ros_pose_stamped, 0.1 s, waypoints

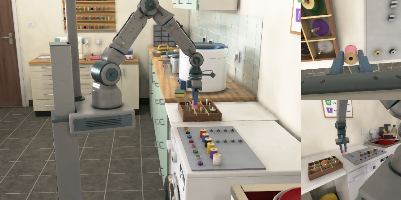R 518 -15 126, 0 0 -100, -24 -97 0, 30. Base. Camera -199 -1643 624, 27 93 -27, 96 -28 0
pose: {position: {x: 0.5179, y: -0.0151, z: 0.1260}, orientation: {x: 0.993, y: -0.121, z: -0.001, w: 0.002}}
gripper: {position: 0.0297}
base: {forward: 0.0000, left: 0.0000, turn_left: 0.000}

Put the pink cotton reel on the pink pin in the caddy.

pose: {position: {x: 0.5388, y: 0.0898, z: 0.1256}, orientation: {x: 0.992, y: -0.122, z: 0.003, w: -0.001}}
gripper: {position: 0.0000}
base: {forward: 0.0000, left: 0.0000, turn_left: 0.001}
